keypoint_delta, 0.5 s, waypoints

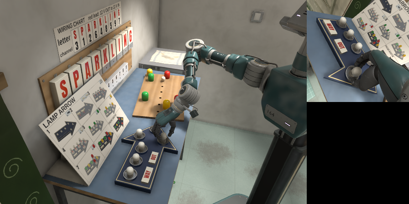R 69 694 777, 0 100 0, -96 0 -27, 35, tips 15 22 124, 24 72 126, 6 72 125, -9 39 64, -21 39 58. Base. Camera 758, 2 55 83, 100 -3 0

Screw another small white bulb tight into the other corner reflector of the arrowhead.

R499499503477500535523501463t499500500i500500500m500501500r499501501l500500501 B500500500
